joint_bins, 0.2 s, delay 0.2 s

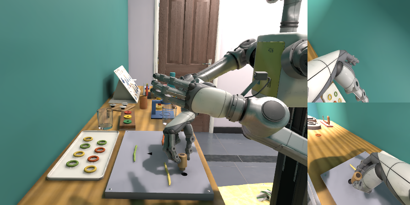R joints 65 3 -76 96 28 -71 89, 507 296 72, -13 30 -94, 92 40 0, 22, tips 15 32 134, 26 70 135, 7 69 135, -11 47 60. L joints -9 46 5 131 8 -13 130, 547 367 325, 59 -79 17, -78 -62 -13, 104, tips 9 10 133, 25 -112 135, 7 -113 135, -11 -113 131. Torso joints 738. Camera 618 952 417, -3 -97 -25, -100 2 2

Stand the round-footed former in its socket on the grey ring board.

129 125 127 125 128 127 128 16 128 128 128 128 128 128 128 128 128 128 128 128 128 128 128 128 128 128 128 255 128 128 128 128 128 128 128 128 128 128 128 128 128
